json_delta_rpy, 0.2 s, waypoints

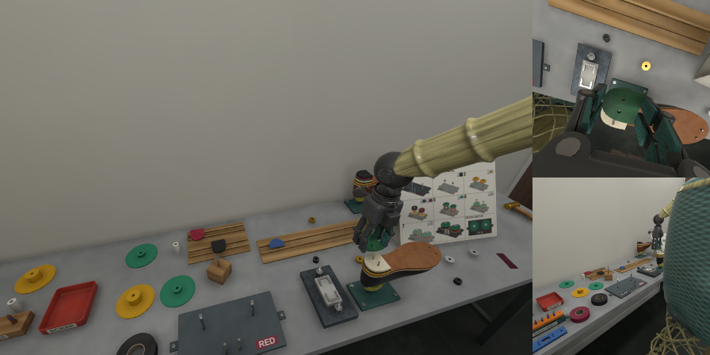R 620 -306 211, 0 1 -100, 26 -97 -1, 57. Base. Camera 139 -2 737, 84 -1 -54, -2 -100 0

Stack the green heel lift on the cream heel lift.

{"arm": {"position": {"x": -25.1, "y": -4.6, "z": -5.0}, "rotation": {"roll": -0.4, "pitch": -0.1, "yaw": -0.8}, "grip": 0.44}, "base": {"forward": -0.2, "left": 0.0, "turn_left": 0.0}}
